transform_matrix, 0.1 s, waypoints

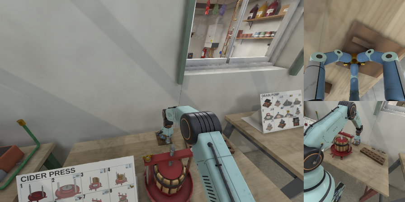R 599 -19 15, 1 0 -100, 100 -9 1, 15, tips 0 -16 132, 14 6 132, -14 8 132. Base. Camera 65 194 693, 85 -16 -50, -18 -98 0
matrix: 0.089 0.996 0.010 0.599 0.996 -0.088 -0.003 -0.019 -0.002 0.010 -1.000 0.015; gripper: 0.015; thumb: 0.000 -0.016 0.132; index: 0.014 0.006 0.132; middle: -0.014 0.008 0.132
base: 0.000 0.000 0.000

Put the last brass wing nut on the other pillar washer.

matrix: 0.079 0.997 0.015 0.593 0.997 -0.079 -0.001 -0.020 0.000 0.015 -1.000 0.050; gripper: 0.001; thumb: 0.000 -0.011 0.128; index: 0.005 0.003 0.126; middle: -0.005 0.003 0.127
base: 0.000 0.001 0.000
